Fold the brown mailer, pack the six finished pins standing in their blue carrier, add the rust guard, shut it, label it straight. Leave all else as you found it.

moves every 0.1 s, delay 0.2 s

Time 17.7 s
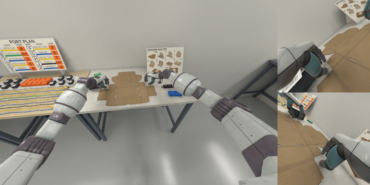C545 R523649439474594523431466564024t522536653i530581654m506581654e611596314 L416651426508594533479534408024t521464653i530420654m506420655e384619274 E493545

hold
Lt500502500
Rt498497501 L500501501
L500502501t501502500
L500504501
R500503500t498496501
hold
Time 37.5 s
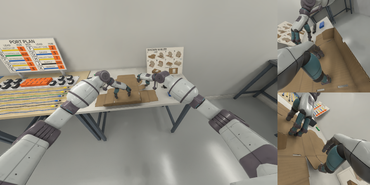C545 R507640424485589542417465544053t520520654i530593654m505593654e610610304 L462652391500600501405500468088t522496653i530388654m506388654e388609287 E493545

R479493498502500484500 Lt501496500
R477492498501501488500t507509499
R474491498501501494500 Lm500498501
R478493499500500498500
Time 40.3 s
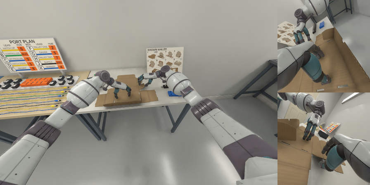C545 R506646425459591503409459506030t522533653i530583654m505584654e588603320 L462652391500600501405500468087t522496653i530388654m506388654e388609287 E493545

R487494501499493484500i500495500m500495500e487474519
R486495500500495482500t499498500m500495500
R487497499500495481500i500496500m500495500 Lt500496500m501501502
R488497499501494482500i500495500m500495500
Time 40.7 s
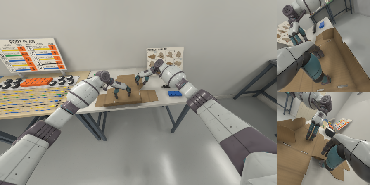C545 R502643424480598500402480497023t522534653i530577655m506578654e582593328 L462652391500600501405500468087t522496653i530388654m506388654e388609287 E493545

R491498500501494486500i500495500m500495500
R496499500500497492500i500495500m500495500
Rt500501500i500495500m500495500
Ri500495500m500495500
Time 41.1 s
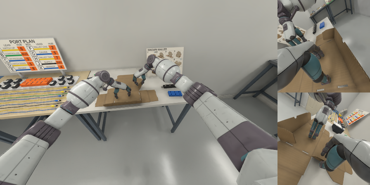C545 R499642423499600500401499490020t521532653i530572655m506572654e577587332 L462652391501600501405501468087t522496653i530388654m506388655e388610287 E493545

Ri500495500m500495500
Rt501504500i500499500m501500500 Lt500496501m500500501
Rt501511498i500496498m500499499 Lm500499500
R500503501t502519496i500491496m500497498
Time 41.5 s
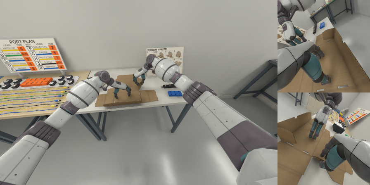C545 R499642423500600500400500490014t521532653i530566655m506567654e576587332 L462652391501600501405501468087t522496653i530388654m506389655e388610287 E493545

Rt502522493i499488494m500494497
hold
Rt502516495i499488496m501494498
hold
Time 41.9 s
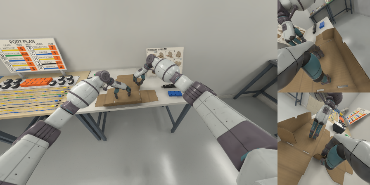C545 R499642423499600500400499490000t522544651i529562652m506564653e576587332 L462652391500600501405500468087t521495653i530388654m506388654e388609287 E493545

Rt502516495i500487495
Rt502519494i500486495m500494498
R500502499504500500500
R501499494512500501500 Lm501500501
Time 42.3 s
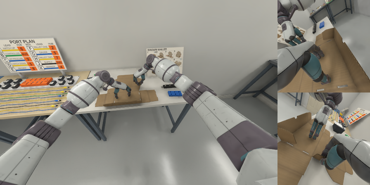C545 R499642423499600500400499490000t521543652i528561653m507563653e576587332 L462652391500600501405500468087t521495654i530388654m506388654e388609287 E493545

R502498490518500502500 Lt500497500
R503497487520500502500
R502497486520499502500e543513477
R501498486520499502500 Lt500497500
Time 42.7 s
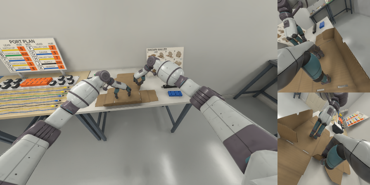C545 R500641421498598521400500491000t520542652i527560654m506562653e591593325 L462652391500600501405500468087t521495653i530388654m506388654e388609287 E493545

R501498486520500502500
R501499486520500503500 Lm499501500
R502500486520499503500
R502500485520499502500
